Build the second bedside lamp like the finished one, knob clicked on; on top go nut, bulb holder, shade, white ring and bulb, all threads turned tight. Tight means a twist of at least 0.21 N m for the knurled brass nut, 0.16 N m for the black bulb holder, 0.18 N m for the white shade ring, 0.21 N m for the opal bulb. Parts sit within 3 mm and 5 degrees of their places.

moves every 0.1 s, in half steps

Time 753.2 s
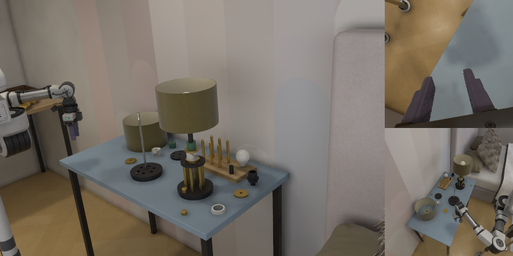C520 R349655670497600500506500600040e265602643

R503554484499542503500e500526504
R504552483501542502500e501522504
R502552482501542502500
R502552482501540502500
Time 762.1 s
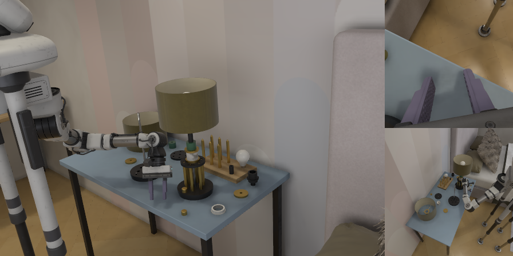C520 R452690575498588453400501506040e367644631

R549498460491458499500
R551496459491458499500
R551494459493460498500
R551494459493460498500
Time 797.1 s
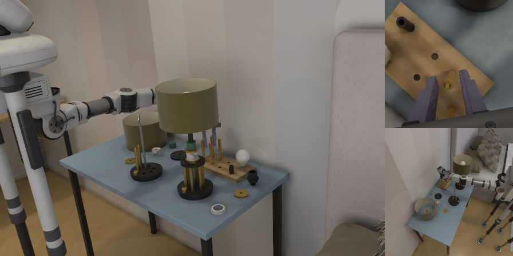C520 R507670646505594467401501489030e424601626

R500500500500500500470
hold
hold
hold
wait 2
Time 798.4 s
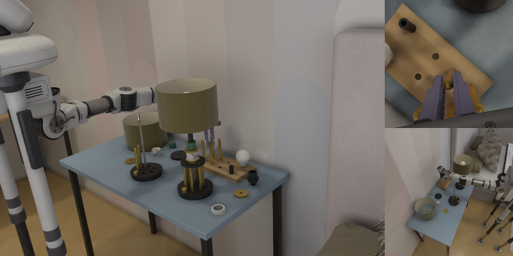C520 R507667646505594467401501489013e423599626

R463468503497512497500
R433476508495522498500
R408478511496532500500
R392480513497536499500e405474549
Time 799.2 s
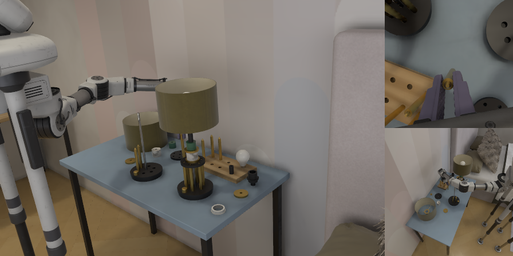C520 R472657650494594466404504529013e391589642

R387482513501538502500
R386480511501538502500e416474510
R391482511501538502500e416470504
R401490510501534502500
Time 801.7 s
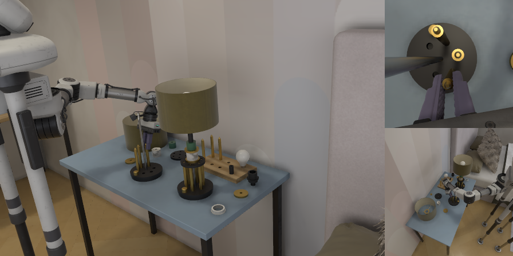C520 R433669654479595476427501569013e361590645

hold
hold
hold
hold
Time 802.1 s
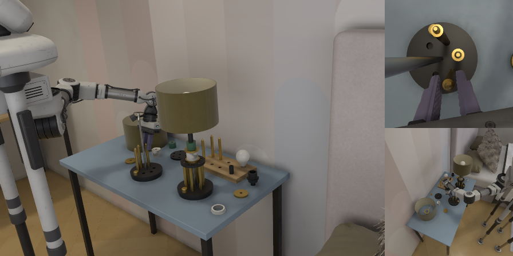C520 R433669654480595476427502569021e361590645

R503492503500498500500
R507478508500496500500
R519468516498490501500
R532470528498480501500
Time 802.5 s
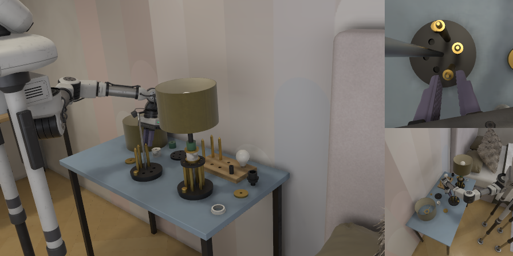C520 R436665656481595475424502565021e362589645

R551476532498470501509e548496501
R563482530498464501500
R573486517498462501500
R576490503501462502500
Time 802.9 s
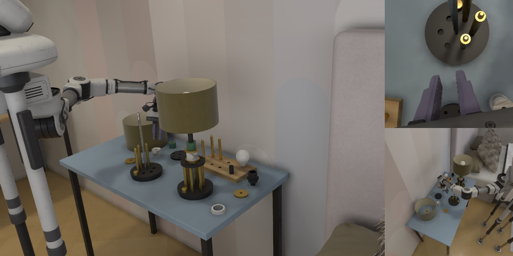C520 R449661661487594469410502544026e373589645

R579494494501462502500
R580494487500462500500e553504493
R579494483500462500500e548500491
R578494479500464500500e552500491
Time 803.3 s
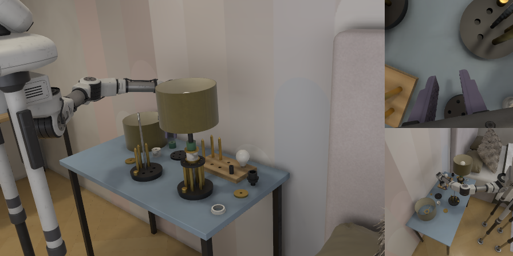C520 R465660658494594466402501519030e384591644

R578496479500464500500
R578496481500462500500
R580498485502462499500
R579496489502462499500
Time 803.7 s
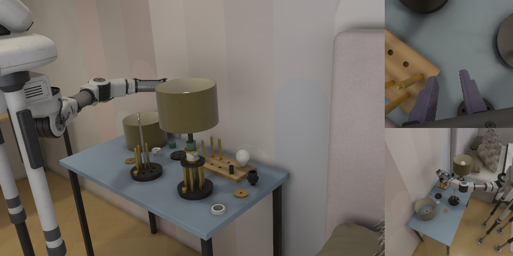C520 R481659655503594466400500493030e395592641

R580496496502462499500
R580496502502462499500
R573498507502466499500e558500474
R557504509502472499500
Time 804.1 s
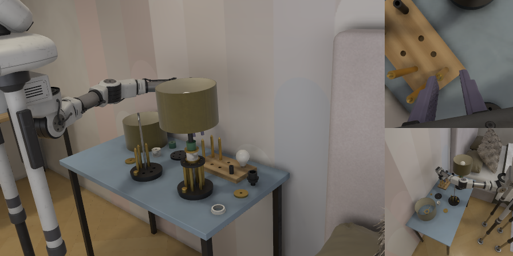C520 R496659655511594468405500468030e407593636

R535504508502482499500
R515504505
hold
hold
R500500500
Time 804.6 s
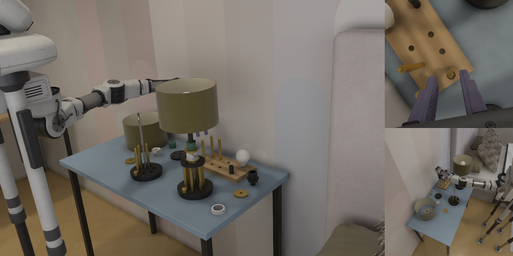C520 R499659656513594470407500463030e411594634

R500504500
R500524496498500501500
R499548492
R500554494498500501500
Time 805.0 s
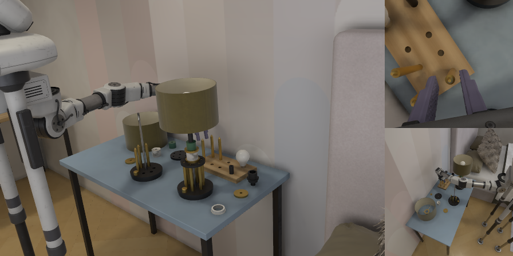C520 R499665655512594469407500463030e411596634

R499544498
R500524500
hold
hold
R500500500500500500470
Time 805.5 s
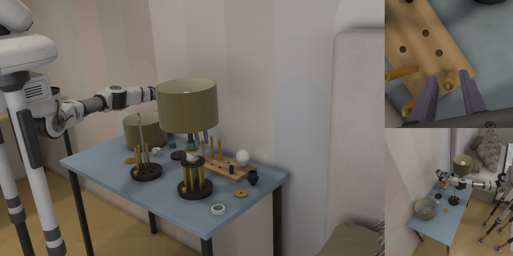C520 R499670655512594468407500463030e412600634

hold
hold
hold
hold
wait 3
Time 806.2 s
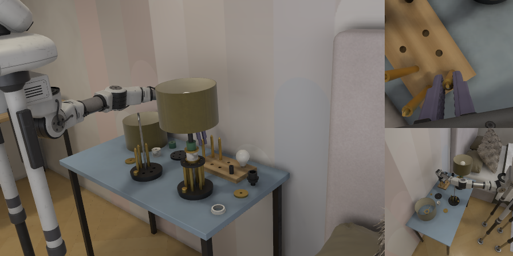C520 R499670655512594468407500463013e412600634

R500480500
R498462501500504500500
R487460500500516500500e497472503
R473476497500528500500
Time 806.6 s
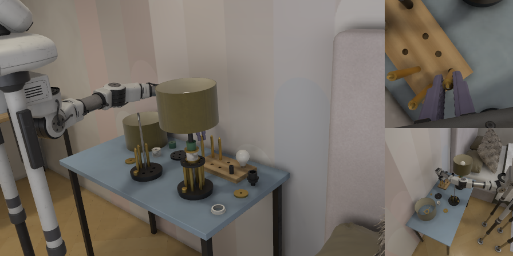C520 R497664655510594468405500470013e411597634

R465490498500536500500
R463496497500540500500
R462498495499540503500
R461498498501540502500
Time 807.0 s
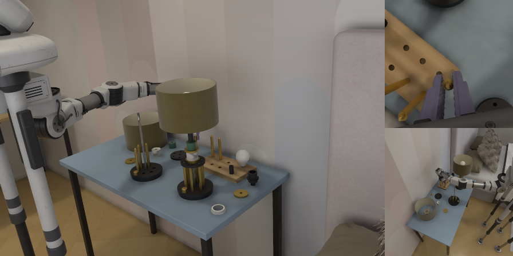C520 R490663654501594466400500496013e408595636

R461500498500540500500
R461500498500540500500
R461500498500540500500
R463498497500540500500
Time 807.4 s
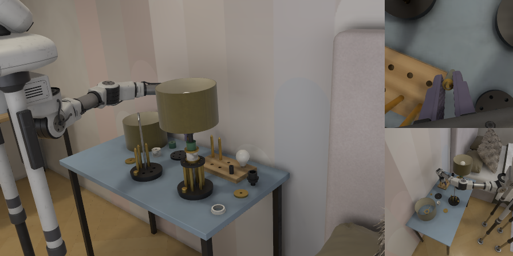C520 R482663654492594468403500525013e404595638

R462500495501540502500
R460500496501538502500
R460500496498538501500
R461498498498540501500
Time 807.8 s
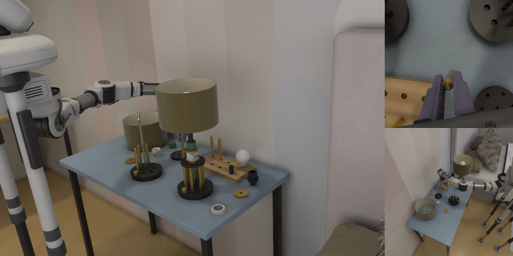C520 R474663653484594471413500550013e400594639

R463498497500540500500
R462498495501540502500e481470505
R462500495500538500500
R464498494500540500500
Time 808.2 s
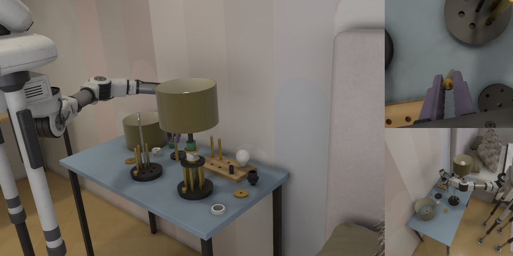C520 R466663652476594477431500572013e396590641

R464500496500540500500
R464498494498540501500
R462498495498538501500
R464498494500538500500e474482505
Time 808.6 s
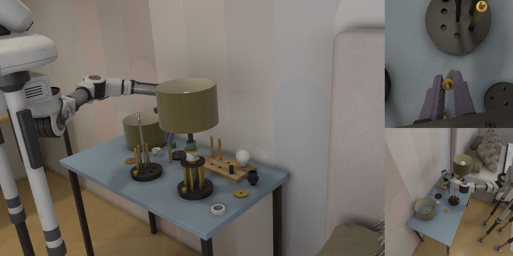C520 R459663651471594484453500588013e390589642

R464498494500540500500
R466498494501540502500
R464498494500540500500
R466498494500540500500
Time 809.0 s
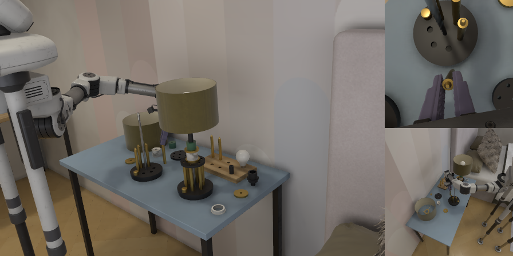C520 R452662650468595494480500598013e384586643

R464500494498538501500
R466500494498538501500e471486502
R466500494500538500500e468482501
R466498496500538500500e470482501
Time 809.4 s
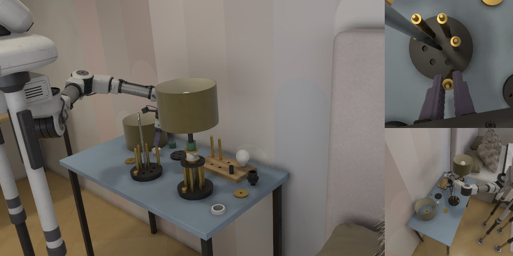C520 R445662649468595502507500600013e377583644

R467500493500534500500
R470500494500528500500
R481500494500516500500
hold
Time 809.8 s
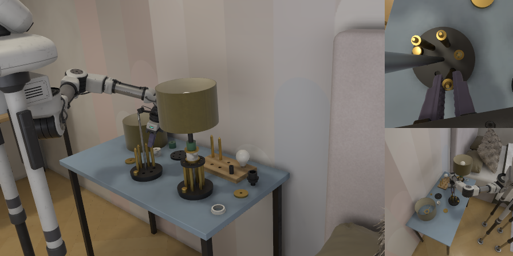C520 R440662648469595508523500597013e371581644

hold
hold
R501510502498500501500
R499520503497500499500
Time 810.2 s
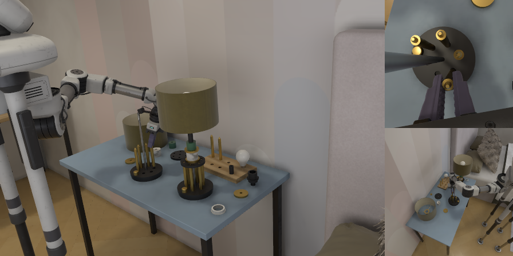C520 R440664648468595507523501597013e372582644

R499526503
R498522501
R500520500
R502518499
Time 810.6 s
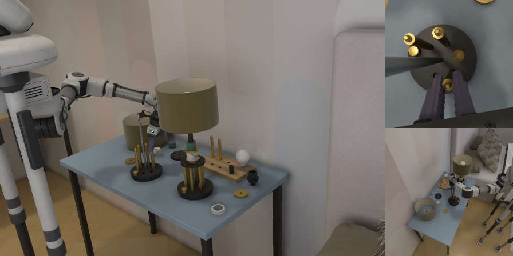C520 R439668648469595507523501597013e372585644

R502512499
hold
R500504500
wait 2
R500504500500500500510
R500504500500500500508
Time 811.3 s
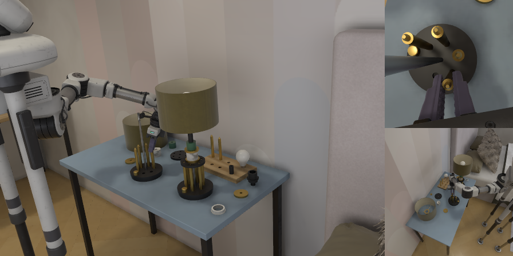C520 R440669648468595507523501597013e372585644

hold
R500504500
hold
hold
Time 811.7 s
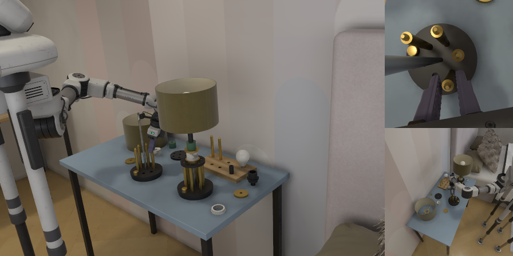C520 R440669648468595507523501597021e372586645

R506486500499504498500
R515464499500510500500e509474496
R525450503500516500500e519468495
R536450510500524500500e526472495
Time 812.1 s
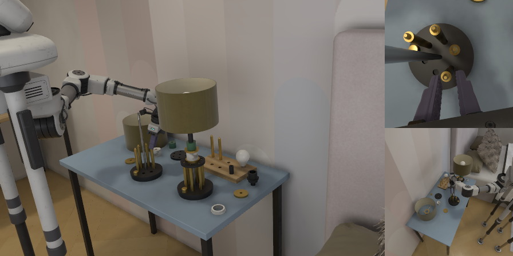C520 R442663648469595509529501596021e374582644

R548464520500530500509e537488495
R561478531500534500500e549496494
R569494536500538500500e557506493
R575504540500540500500e557510491
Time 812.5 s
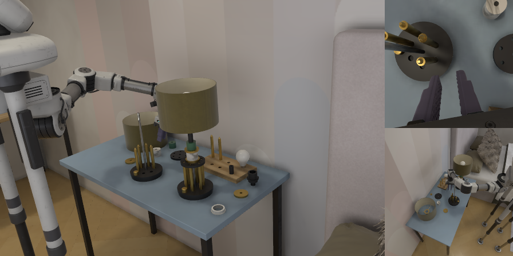C520 R454658654472595515550501587029e382580643

R576510538502540499500e562514489
R580510536502540499500
R582506529502540499500
R584504524500540500500
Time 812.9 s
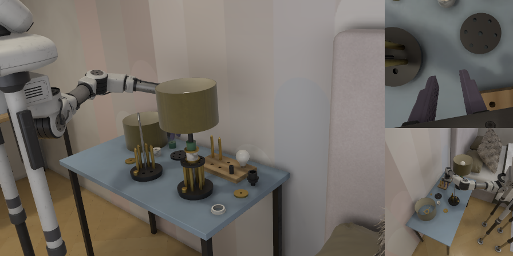C520 R469660661477595522572501569030e395584640

R584502519502540499500
R585500517502540499500e559510476
R587498514501540497500e565508473
R588498512499540498500e563510470
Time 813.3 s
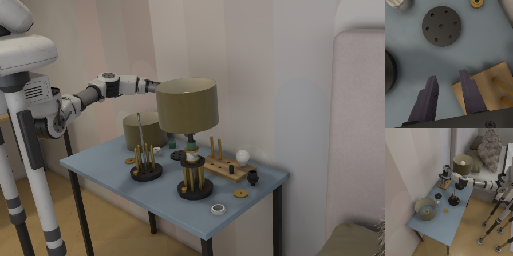C520 R486660664484595528588501547030e408587636

R588498512500540500500
R587496510502540499500
R580496508501538497500
R569496508501532497500
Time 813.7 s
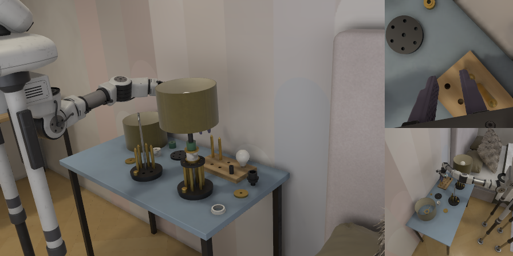C520 R503660666493595531598501521030e421590628

R547496506501522497500
R524498502
hold
R500500500500500500500
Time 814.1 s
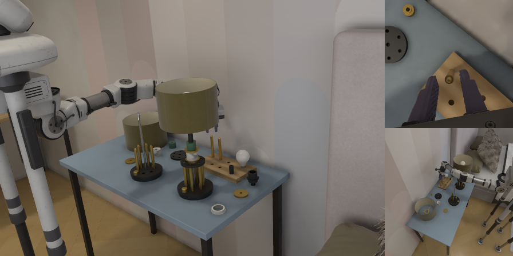C520 R510659667497595532599500511030e425592625

hold
hold
R499526498
R498550494503500501500
R498558494
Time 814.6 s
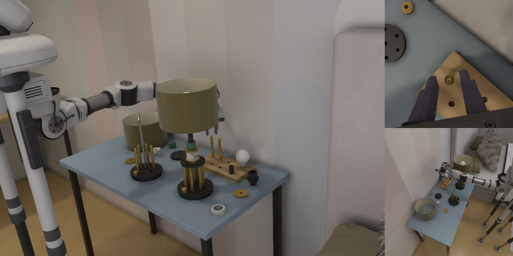C520 R509664667496595532599500511030e425594625

R499544498
R498524501e504508499
Re502498499
hold
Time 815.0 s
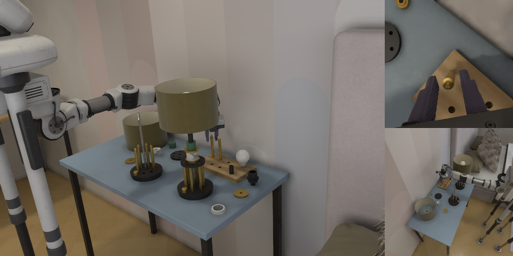C520 R509670666496594533599501511030e426597624

R502498499499500498470
hold
hold
hold
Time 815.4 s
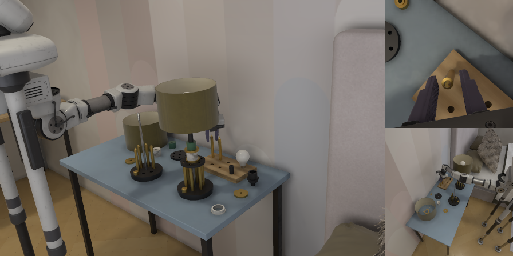C520 R509670666497594533599500511027e426597625

hold
hold
hold
hold
R498480501
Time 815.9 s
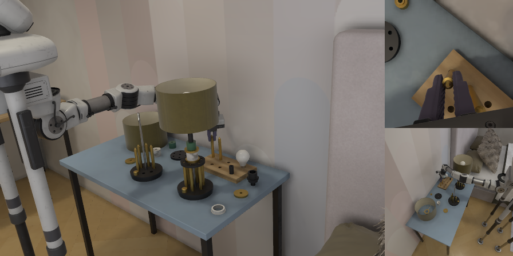C520 R509670666497595532599500511013e426597625

R496462500498500501500
R481454496491500499500
R460460490483502496500
R432458483476504492500e407462561
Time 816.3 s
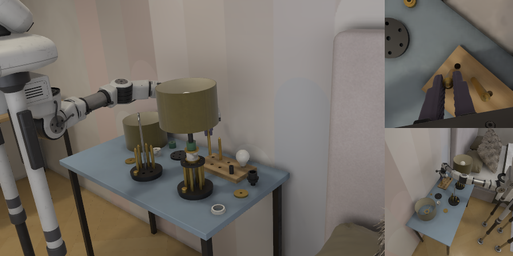C520 R504661665499597526599498510013e420592629

R412452477473506491500
R401448471481506494500
R402444467491506499500
R405442463498506501500e395452527
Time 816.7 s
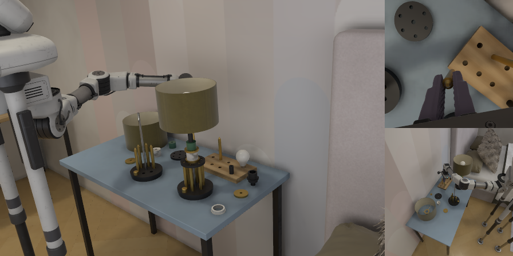C520 R485650659503599516600496506013e396584640

R406440461498506501500e402450518
R406442454498506501500e404452511
R405448452500506500500e403456504
R405460452504504500500e409460498
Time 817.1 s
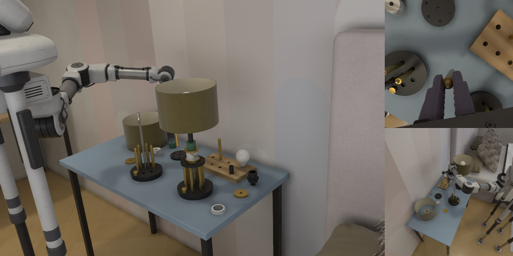C520 R467639651505599516600495502013e376574642

R405470457507504502500e412462493
R410488461508504503500e424472490
R420502468508504503500e432480489
R432522472508504503500e443490491
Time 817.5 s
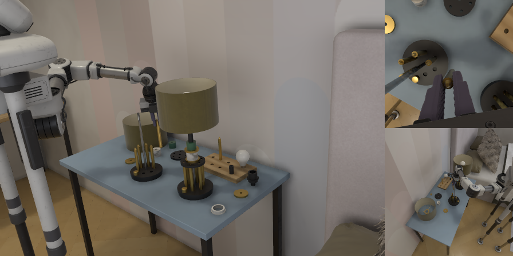C520 R449637643504597522600496499013e360569641

R441534480508504503500
R451550482508502503500
R461564487507502502500
R471576492507502502500
